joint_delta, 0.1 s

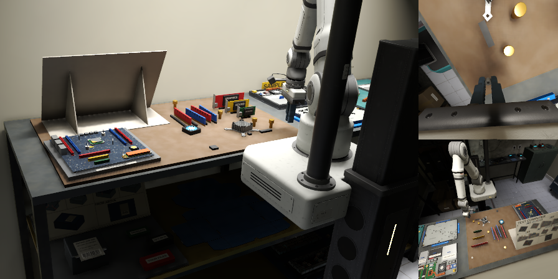R joints 28 26 132 0 21 -99, 399 -178 913, 1 0 -100, 95 -33 1, 11. Torso joints 554. Base. Camera -696 832 1430, 78 -48 -39, -50 -86 6

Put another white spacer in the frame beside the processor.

R431486517499497575498 B500500500
